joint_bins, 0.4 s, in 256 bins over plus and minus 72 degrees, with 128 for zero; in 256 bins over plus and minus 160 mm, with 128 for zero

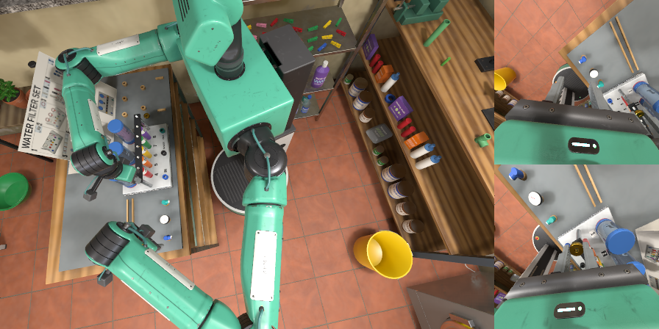R joints 87 13 -83 105 -92 96 -141, 479 49 1088, 0 1 -100, 79 -61 -1, 25. L joints 93 63 -82 124 -83 98 89, 464 283 1128, -1 0 -100, 46 -89 0, 50. Torso joints 714. Base. Camera 190 402 1836, -12 -29 -95, -90 43 -1

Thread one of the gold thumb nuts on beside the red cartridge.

127 130 127 130 127 127 128 24 128 128 128 128 128 128 128 115 128 128 128 128
